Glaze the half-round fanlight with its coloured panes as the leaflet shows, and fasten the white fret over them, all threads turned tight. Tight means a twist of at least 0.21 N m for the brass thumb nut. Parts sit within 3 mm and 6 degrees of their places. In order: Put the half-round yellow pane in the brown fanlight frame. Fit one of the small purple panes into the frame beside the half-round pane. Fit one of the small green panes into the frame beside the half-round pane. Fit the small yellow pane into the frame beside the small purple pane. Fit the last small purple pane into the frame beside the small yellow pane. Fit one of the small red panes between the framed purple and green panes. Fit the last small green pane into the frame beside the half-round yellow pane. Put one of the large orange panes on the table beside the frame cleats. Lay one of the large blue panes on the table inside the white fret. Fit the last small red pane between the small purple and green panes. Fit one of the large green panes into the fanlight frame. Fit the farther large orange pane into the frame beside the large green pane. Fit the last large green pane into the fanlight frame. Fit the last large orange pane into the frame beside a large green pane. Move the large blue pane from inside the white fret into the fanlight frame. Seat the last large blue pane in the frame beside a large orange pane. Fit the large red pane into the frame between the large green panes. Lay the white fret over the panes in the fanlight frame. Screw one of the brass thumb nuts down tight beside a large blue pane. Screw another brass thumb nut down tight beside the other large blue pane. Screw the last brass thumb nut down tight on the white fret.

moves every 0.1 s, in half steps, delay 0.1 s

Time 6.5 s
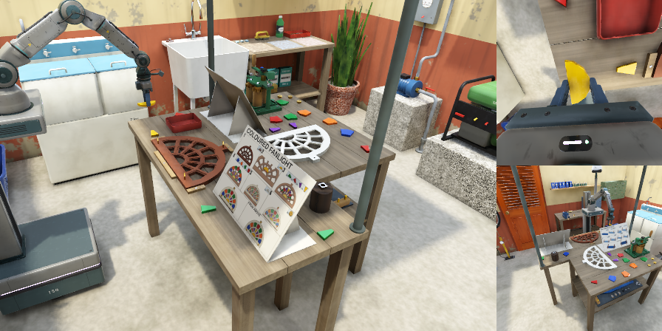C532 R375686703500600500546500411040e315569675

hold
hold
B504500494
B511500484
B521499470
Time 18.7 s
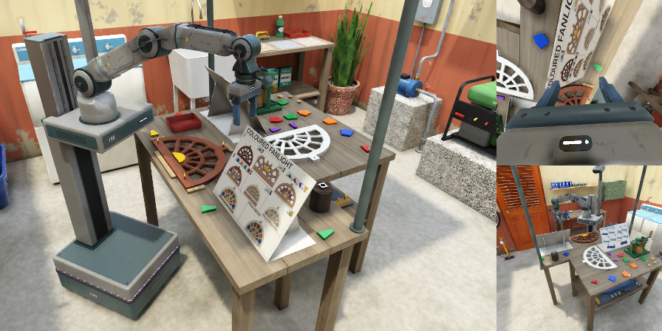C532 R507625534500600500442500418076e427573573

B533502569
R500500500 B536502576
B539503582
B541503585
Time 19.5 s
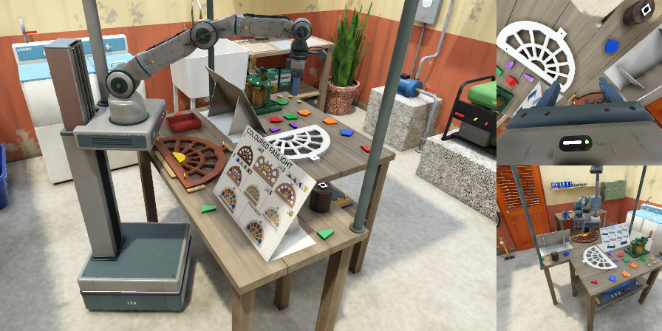C532 R557626614500600500486500401076e469573614

B541504584
B539504581
B537503575
B535503568
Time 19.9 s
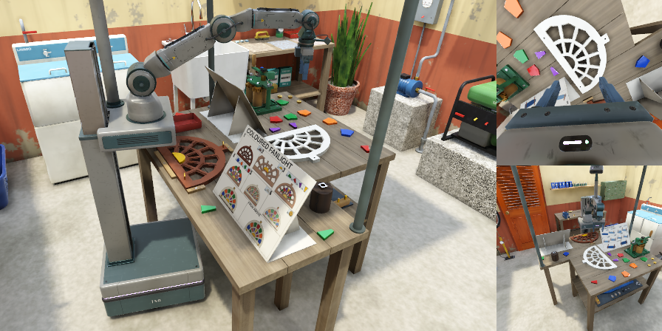C532 R567626660500600500509500400076e481573640

B532502561
R499500498 B528502556
R499498498 B523502547
B519502539
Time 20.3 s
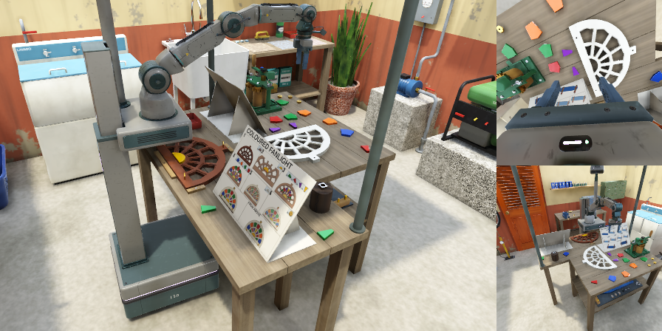C532 R568626693500600500525500403076e487573659

B514501529
R501500496 B510501519
B505501510
R501498496
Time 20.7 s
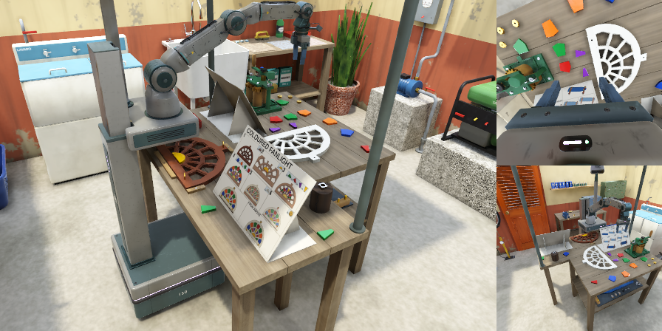C532 R567626705500600500531500405076e488573666

hold
hold
hold
R500520500 B500500500
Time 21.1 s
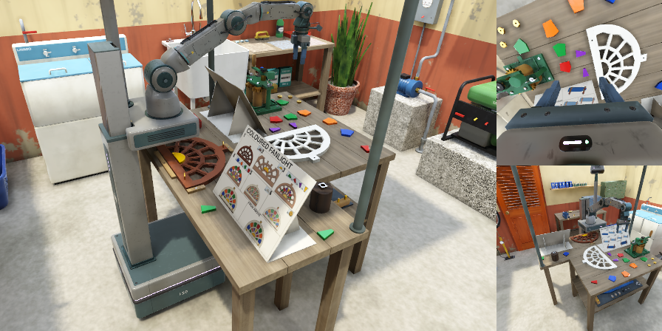C532 R567626705500600500531500405076e488573666

R502542499
R502570499
R502590499
R502608499
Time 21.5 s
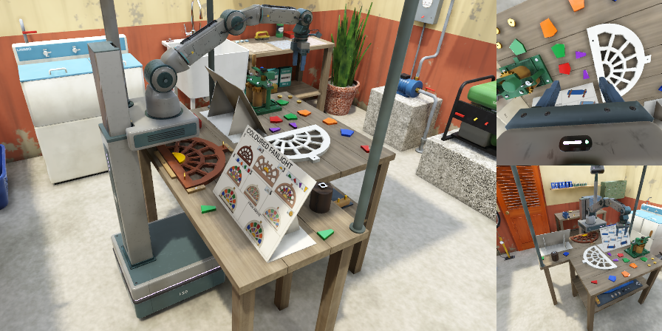C532 R567638705500600500531500405076e488573667

R504618499
R504624499
R502624499
R502622499
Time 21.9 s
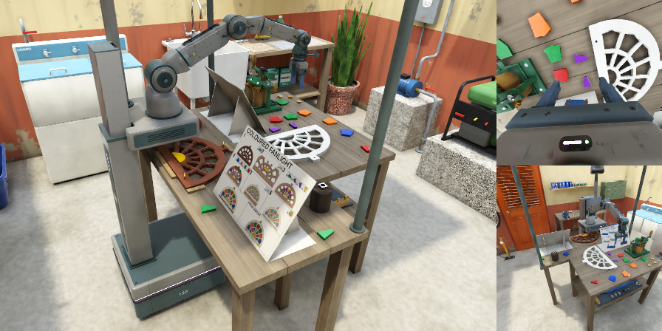C532 R568663704500600500531500405076e491580668

R502622499
R504618499
R502610499
R502596499
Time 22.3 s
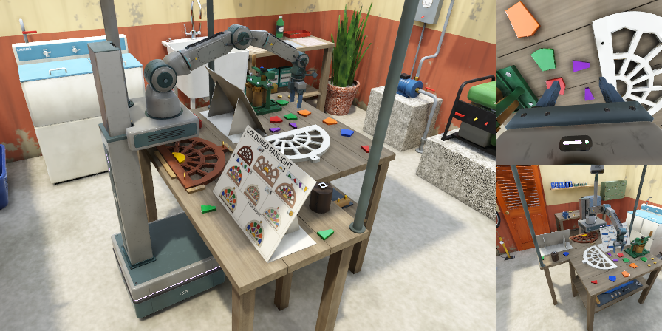C532 R568687704500600500531500405076e495592670

R500582500
R500566500
R500552500
R500530500
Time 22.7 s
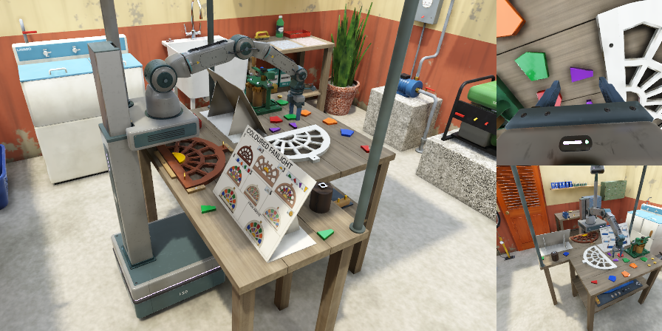C532 R568702704500600500531500405076e497601671

hold
hold
R500498500
R500502500500502500500
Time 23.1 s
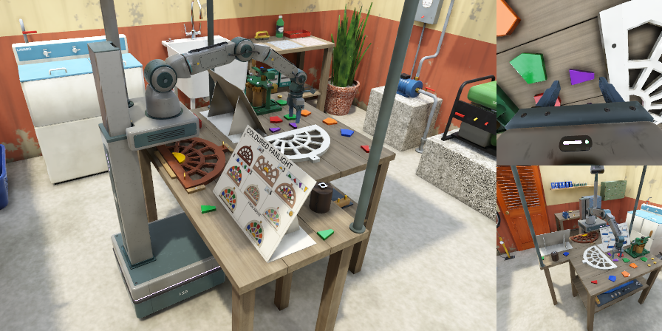C532 R568703704500600500531500405076e498602671

R502512493
R503524489
R503532491
R501532498
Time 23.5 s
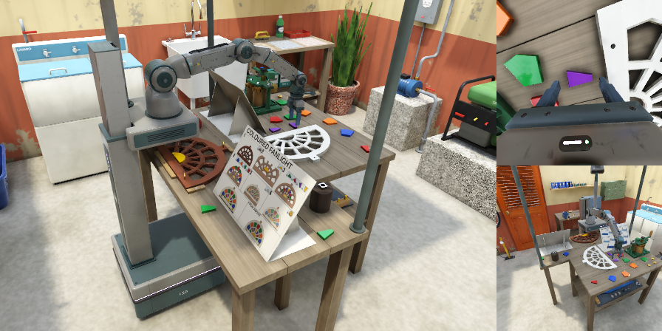C532 R568707703500600500530500405076e498605671

R500528500
R500520500
hold
R500502500
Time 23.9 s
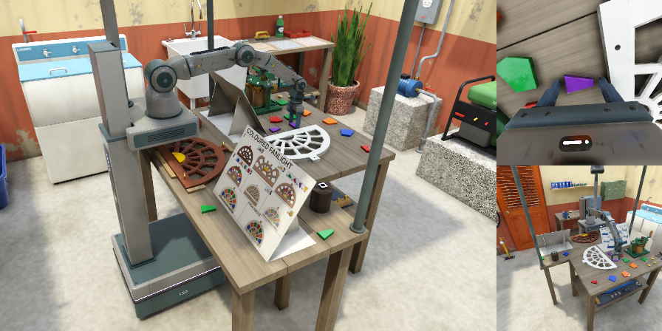C532 R568711703500600500530500405076e499608671

hold
R500500500502502499466
R500500500
R500500500500500500500
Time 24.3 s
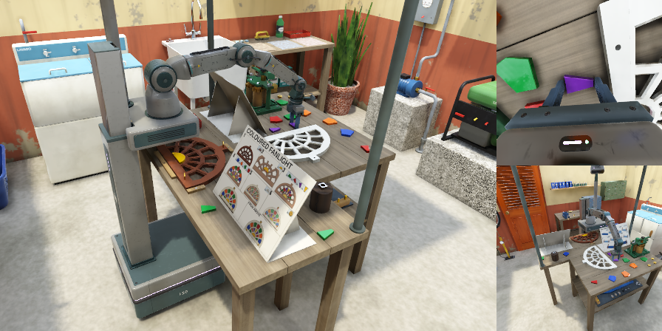C532 R568711703500600501529501404053e499608671

hold
hold
hold
R499476498500502500500
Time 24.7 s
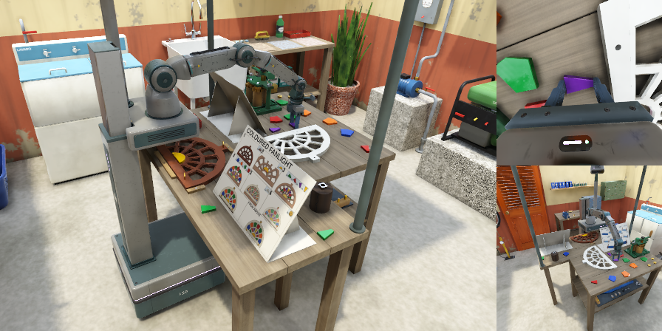C532 R568711703500600500530500405053e499608671

R499452496500506500500
R495428491500518500500
R489422485500534500500
R484418476500548500500
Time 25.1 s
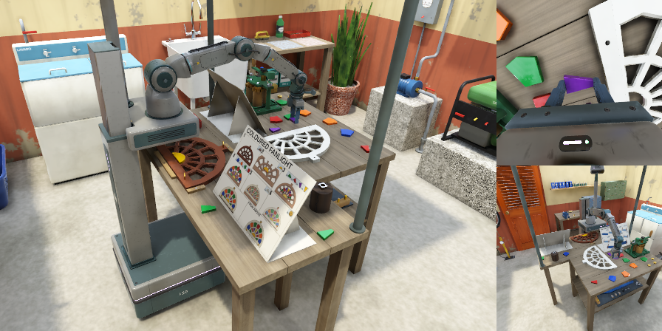C532 R568699701500600500518500402053e497597670

R477422467500558500500
R476428461500562500500
R474436458501564502500
R472442456501564502500
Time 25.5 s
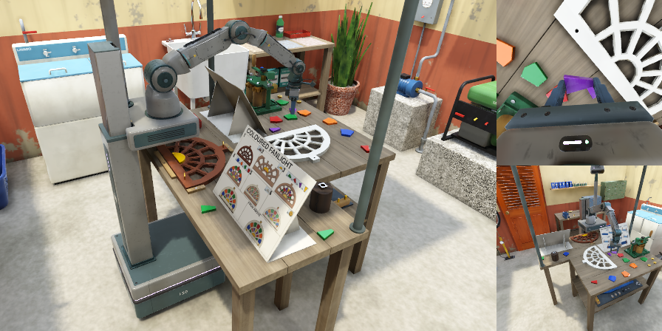C532 R563684694501600500475501403053e491580669

R471446454501564502500
R471448454500566500500
R471450453500566500500
R469452453501566502500
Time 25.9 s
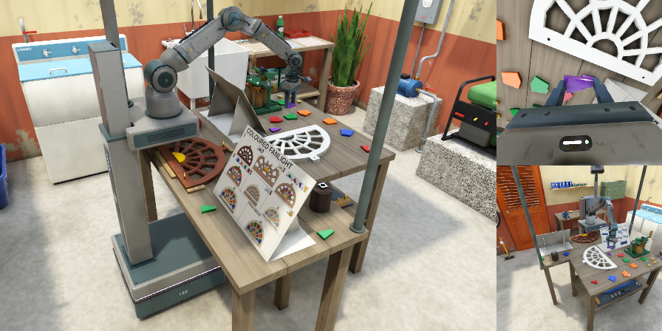C532 R557674684501600500434501425053e484568667

R468450451499564502500
R470448449499564502500
R468446449500560500500
R468448449500556500500
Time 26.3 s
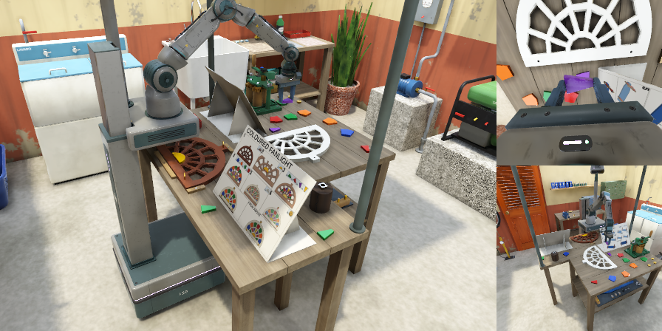C532 R551663674500600500408500461053e476558665

R468450451500548500500
R471454454500538500500
R477460459500530500500
R486476475
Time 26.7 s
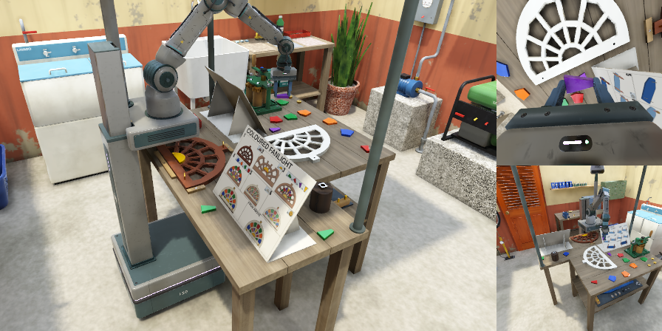C532 R545655666501600500401501487053e470551663

R496492493499506502500
R500500500
hold
hold
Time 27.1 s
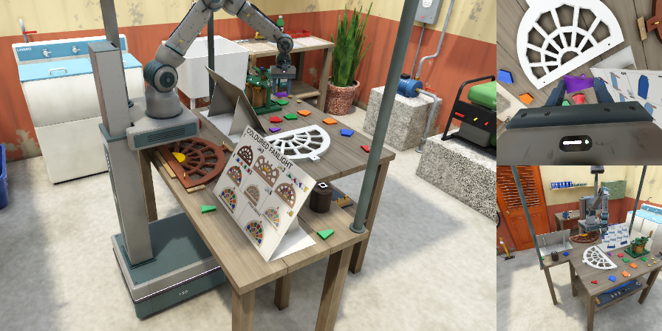C532 R544653664500600500400500492053e468549662

hold
B498500500
B492500500
B482500500
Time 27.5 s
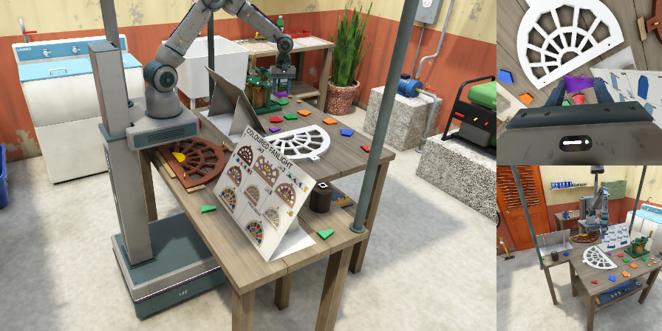C532 R544653664500600500400500492053e468549662

B471500500
B462500501
B454500502
B446500502
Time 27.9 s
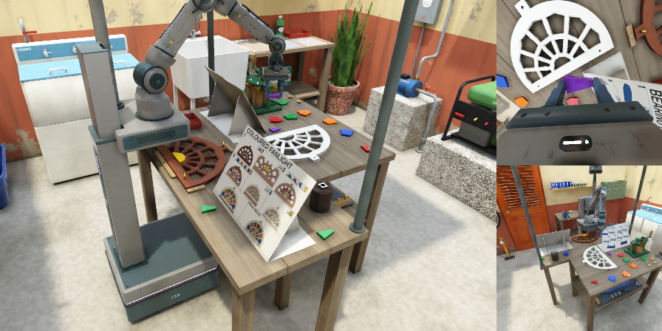C532 R533653657500600500400500492053e459549657

B439500501
B434500501
B430500501
B427500500
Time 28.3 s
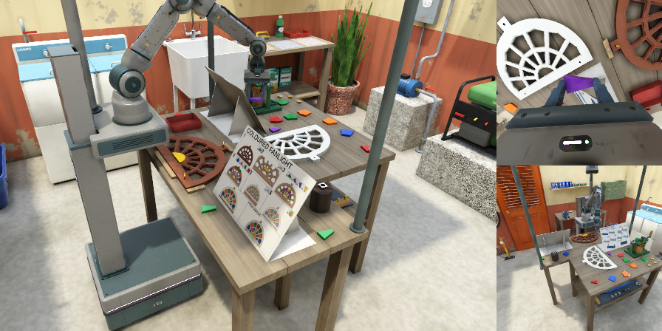C532 R512653645500600500400500492053e439549645

B425500500
B426500500
B427500500
B430500500
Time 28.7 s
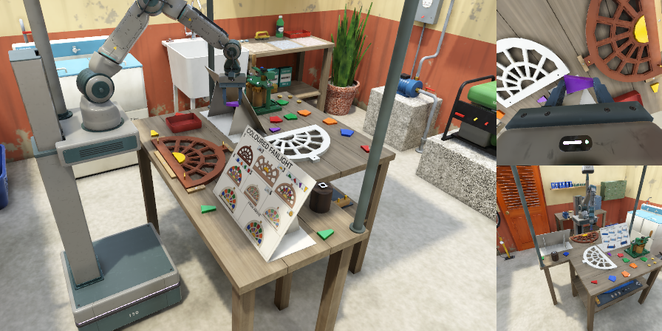C532 R482653627500600500400500492053e407549626

B434500500
B440500500
B447500500
B454500500
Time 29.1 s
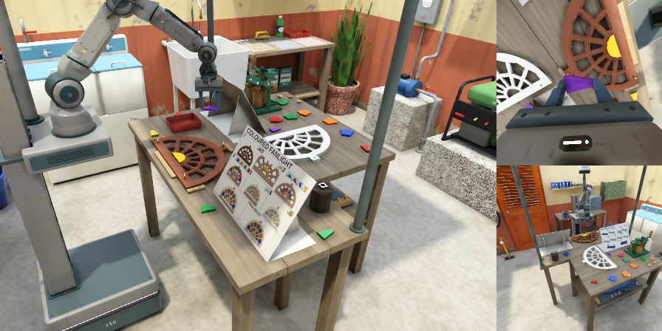C532 R463653616500600500400500492053e390549616

B463500500
B472500500
B482500500
B491500500
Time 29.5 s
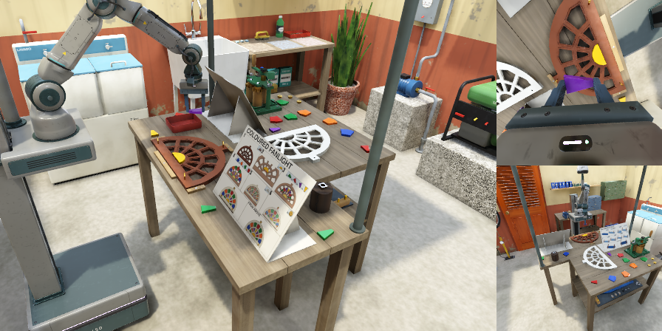C532 R451653609500600500400500492053e376549608

hold
hold
hold
hold
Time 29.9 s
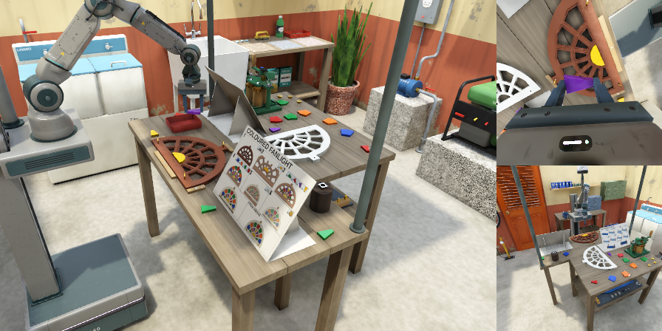C532 R450653608500600500400500491053e374549607

R498520499 B500500500
R498544499
R497570497
R496588495
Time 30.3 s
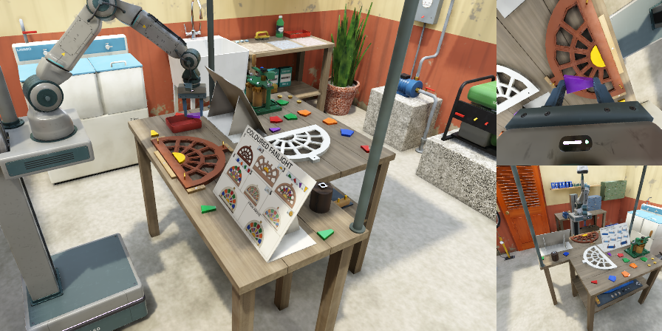C532 R449661608500600500400500491053e377552608

R496606493
R496616493
R494612495502502499500
R496602495
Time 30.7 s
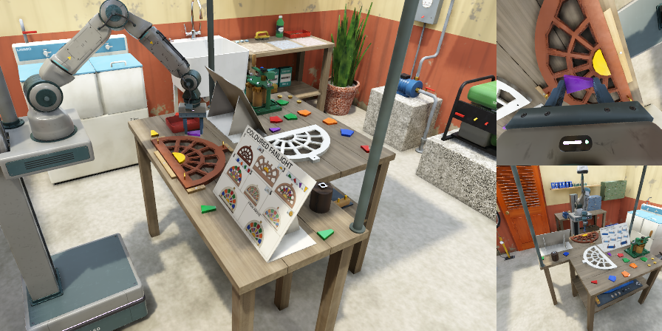C532 R448683607499600500400499492053e386562610

R497586497
R498572499
R500556500
R499544498
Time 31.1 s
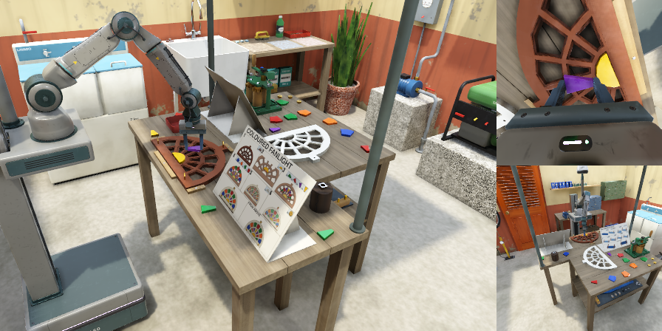C532 R448699606500600500400500492053e393571610

R499524498
R498508501
hold
hold
